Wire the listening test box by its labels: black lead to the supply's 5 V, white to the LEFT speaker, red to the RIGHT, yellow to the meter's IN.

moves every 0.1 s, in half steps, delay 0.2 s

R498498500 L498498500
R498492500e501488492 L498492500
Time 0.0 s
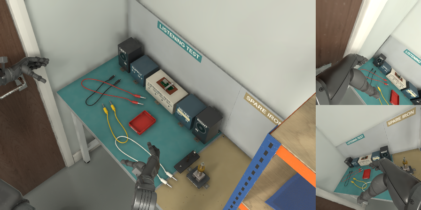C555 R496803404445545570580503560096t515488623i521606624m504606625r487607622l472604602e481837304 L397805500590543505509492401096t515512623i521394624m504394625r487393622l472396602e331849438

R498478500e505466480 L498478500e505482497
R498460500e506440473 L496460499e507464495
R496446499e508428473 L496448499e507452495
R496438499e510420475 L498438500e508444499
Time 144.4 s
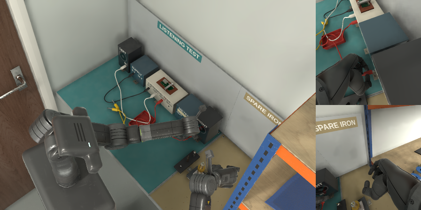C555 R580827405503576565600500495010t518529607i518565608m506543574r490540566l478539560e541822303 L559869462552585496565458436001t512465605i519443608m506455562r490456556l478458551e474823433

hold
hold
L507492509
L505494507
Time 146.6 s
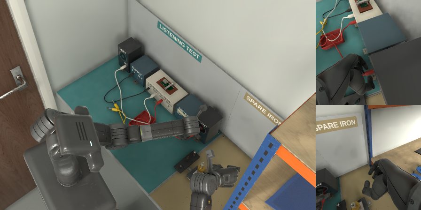C555 R581828405503576565600500495010t518529607i518565608m506543574r490540566l478539560e541822303 L560869463553585497564458436013t518473607i517434608m506456574r490458563l479461559e474823433

R477500509498496500500t499495501i499506500 L487480494502500498500
R455502520498490500500t499495500 L475462490503502496500r500501501
R432504535496484497500 L456448498505508491500e447530521
R415506542496480497500 L442442510508514483500r500501501e422536535
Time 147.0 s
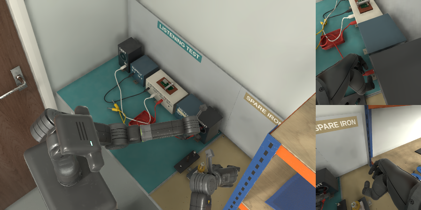C555 R580828406503576564600500495013t517527607i517567608m506543574r490540566l478539560e540822303 L560868463553585497564458436011t518471607i517435608m506456574r490458564l478461560e473824433

R402508549494476497500 L430448524513518478500e400536548
R396508552494474497500 L426454534514522474500e388530549
R393508553494474497500 L421456541516524474500e380524549
R391510553494474497500 L417452547518524476500e376514547
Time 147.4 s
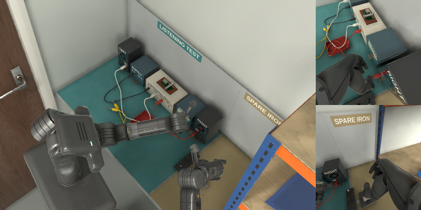C555 R562830414495579562599499510018t517524607i517570608m506543574r490540566l478539560e538825310 L548857465562578498553456427011t518471607i517435608m506456574r490460566l479461560e454832442

R391510553494474497500 L412450550517522482500e382500548
R393508553494474497500 L410448552518518490500e388488547
R393510553494474499500 L408450551517516496500e398478546
R394510551494474499500 L408450551516514502500e403470545
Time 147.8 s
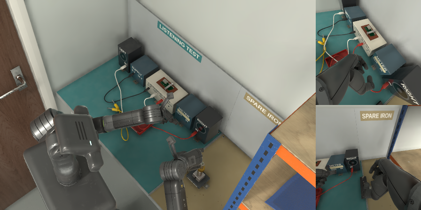C555 R543832424487581558597497525018t517524607i517570608m506543574r490540566l478539560e535827318 L534849473572570495536458417011t518471607i517435608m506456574r490460566l479461560e436833449

R394510551494474497500 L410450552516512504500e405460543
R394510551494472497500 L410450552516512504500e403452541
R396516550496472497500 L410452552516512504500e400446534
R398524548496472499500 L410452552518512505500e397438530
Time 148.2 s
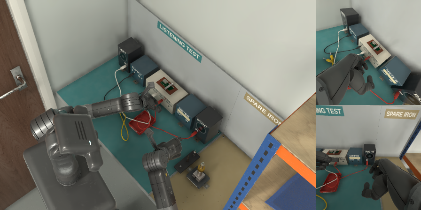C555 R522834434479583551591497542018t517524607i517570608m506543574r490540566l478539560e530829329 L516839483571570496527467409011t518471607i517435608m506456574r490460566l479461560e416828457

R402538547494472499500 L410450552518510505500
R409552546494472497500 L410452550516510504500
R417568541494472497500e485492536 L410452550516512504500
R426580536494472497500e511474538 L412450550517512507500
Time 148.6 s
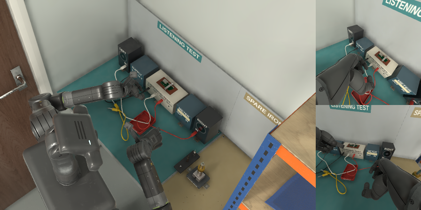C555 R501839444471585543581498559018t517524607i517570608m506543574r490540566l478539560e524829340 L498830494569572498520478405011t518471607i517435608m506456574r490460566l479461560e396816463

R446582527494474499500e527462536 L412450550517512507500
R463576519496478499500e524466532 L414452550518512505500
R476560513498484500500e509478523 L421456547516510504500
R482546510498488500500e496492516 L432462541514508504500
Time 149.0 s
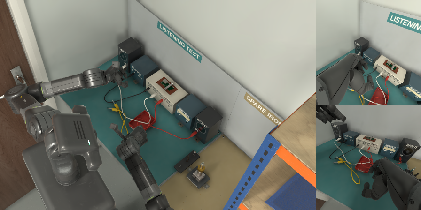C555 R486854451466588533569499573018t517524607i517570608m506543574r490540566l478539560e524825348 L481821504567575501513489401011t518471607i517435608m506456574r490460566l479461560e378804461

R489524505e493500509 L447468531510506503500
R498510500 L460478523508504501500
L478486513504502501500
hold
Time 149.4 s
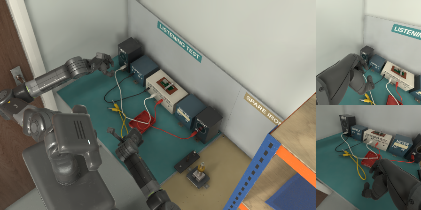C555 R482864453463588529562500579018t517524607i517570608m506543574r490540566l478539560e525823351 L466814512565576503506499400011t518471607i517435608m506456574r490460566l479461560e369802454

hold
hold
hold
hold
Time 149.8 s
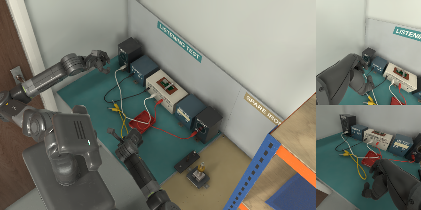C555 R482864453463588529562500579018t517524607i517570608m506543574r490540566l478539560e525823351 L463812514565576504505500400011t518471607i517435608m506456574r490460566l479461560e368803452

R504498501 L505498497
L507498497
hold
hold
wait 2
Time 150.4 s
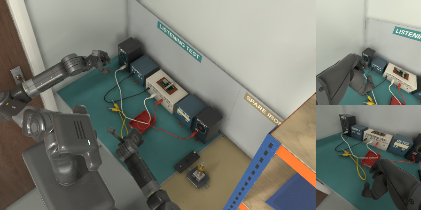C555 R482864453463588529562500578018t517524607i517570608m506543574r490540566l478539560e525823351 L464812514565576504506500400011t518471607i517435608m506456574r490460566l479461560e368803452

Re511484510
Re525466520
Re534452529
Re532450531 L502500498
R497500504498504498500
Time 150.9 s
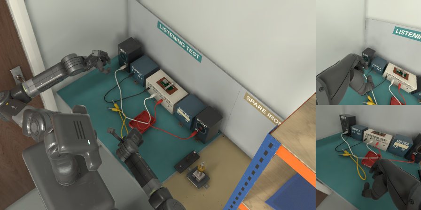C555 R482864453463588529562500578018t517524607i517570608m506543574r490540566l478539560e527820352 L464812514565576504506500400011t518471607i517435608m506456574r490460566l479461560e368802452

R490502515497512495500
R482506526493522493500
R479512535491528491500
R479518533491526491500
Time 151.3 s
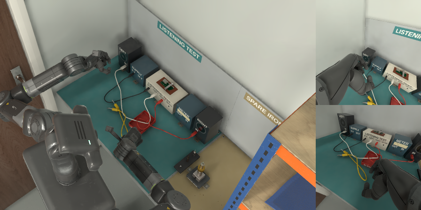C555 R481865455466589529566500575018t517524607i517570608m506543574r490540566l478539560e529814357 L464813514565576504506500400011t518471607i517435608m506456574r490460566l479461560e368803452

R485526522493516493500e448496539
R492524511497508495500e472490526
R499516504
hold
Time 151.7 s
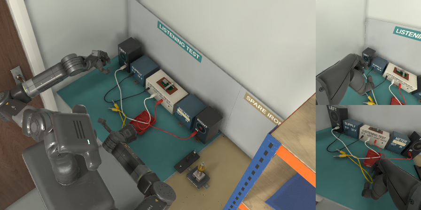C555 R478869461476593528576500565018t517524607i517570608m506543574r490540566l478539560e517815366 L464813514565576504506500400011t518471607i517435608m506456574r490460566l479461560e368803452

R502500498
hold
hold
R500504500500490500500t501505500i501495500e497508493
R502510500500480500500e500514486
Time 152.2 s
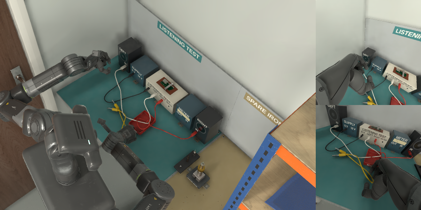C555 R477871461476593529576500564018t517524607i517570608m506543574r490540566l478539560e516815367 L464813514565576504506500400011t518471607i517435608m506456574r490460566l479461560e368803452

R504510501500482500500i501495500e502512488
Ri500495500
Rt500501500i500495500
Rt500502500i500495500
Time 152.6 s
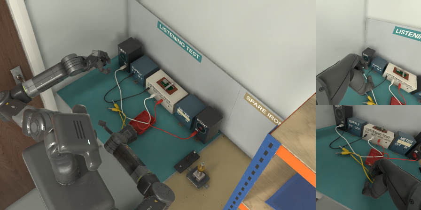C555 R477873462474593526570500572011t518528607i518565608m506543574r490540566l478539560e517817365 L464813514565576504506500400011t518471607i517435608m506456574r490460566l479461560e368803452

Rt500503500i501495500
Rt500504500i501495500
Rt500504500i501495500
Rt500504500i500495500
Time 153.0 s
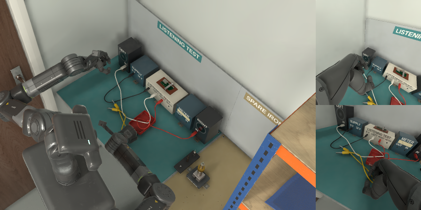C555 R477873462474593526570500572005t518531607i518559608m506543574r490540566l478539560e517817365 L464813514565576504506500400011t518471607i517435608m506456574r490460566l479461560e368803452

Ri500495500
Rt500503499i501495499
Rt500503499i501494498
Rt500504499
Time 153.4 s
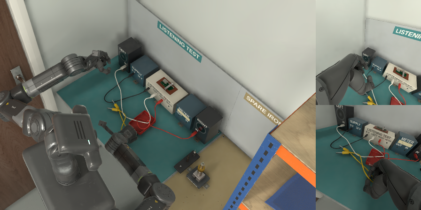C555 R477872462474593526570500572000t518535607i519554609m506543574r490540566l478539560e517817365 L464813514565576504506500400011t518471607i517435608m506456574r490460566l479461560e368803452

Rt500504500i500495498
Rt500501499i500498499
Rt501504498i501495497m500500498r500500498l501500498
Rt501507496i502492495m500500497r500500497
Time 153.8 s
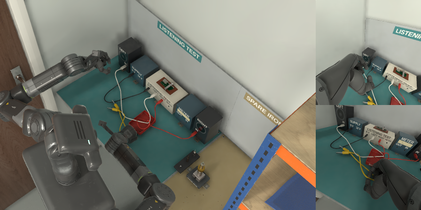C555 R477872462474593526570500572000t517536607i519552609m506543574r490540566l478539560e517817365 L464813514565576504506500400011t518471607i517435608m506456574r490460566l479461560e368803452

Rt501508496i502492495m500500497l501501497
Rm500500497r500500497
Rm500500497r500500497l501500498
Rm500500497l500500498
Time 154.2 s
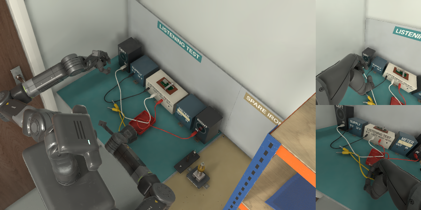C555 R477872462474593526570500572000t518537606i519551608m506543571r490540563l479539557e517817365 L464813514565576504506500400011t518471607i517435608m506456574r490460566l479461560e368803452

R499488504506500499500m500500497r500500497l500500498e492506497
R501476510513500496500m500500497l500500498e485516492
R501458520521500493500m500500497r500501497l500501498e480522487
R502444529530500490500m500500497l500501498
